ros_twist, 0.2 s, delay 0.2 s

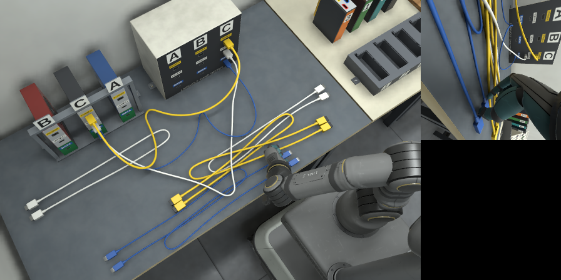R 313 97 11, -3 -64 -77, 100 -6 0, 12, tips 13 22 104, 13 56 105, 5 36 62. Base. Camera 88 497 1127, 32 -21 -92, -55 -84 0

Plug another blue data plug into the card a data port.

twist: {linear: {x: 0.000, y: 0.000, z: 0.000}, angular: {x: 0.00, y: 0.00, z: 0.00}}
gripper: {position: 0.000}
thumb: {thumb_x: 0.003, thumb_y: 0.013, thumb_z: 0.002}
index: {index_x: 0.005, index_y: -0.015, index_z: 0.001}
middle: {middle_x: 0.000, middle_y: 0.000, middle_z: 0.000}
cmd_vel: {linear: {x: 0.000, y: 0.000}, angular: {z: 0.00}}
